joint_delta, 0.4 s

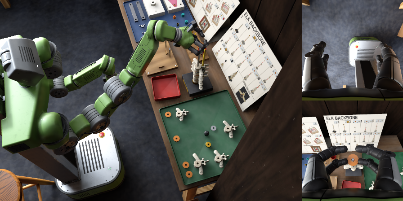R joints -22 76 35 27 16 -106 138, 782 2 1173, 80 0 -60, 0 -100 0, 16, tips 18 -18 129, 18 14 128, -18 20 131, -18 -20 131. L joints -3 -62 94 85 112 158 -155, 342 184 715, 0 0 -100, 0 -100 0, 126, tips 18 74 147, 18 -74 147, -18 -74 147, -18 74 147. Torso joints 481. Base. Camera 401 -746 2196, 7 47 -88, 96 -28 -7

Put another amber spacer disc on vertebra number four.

R501462519518501501499501t500500500i500500500m500495498r500505498 L500500500499500500500500 B500500500
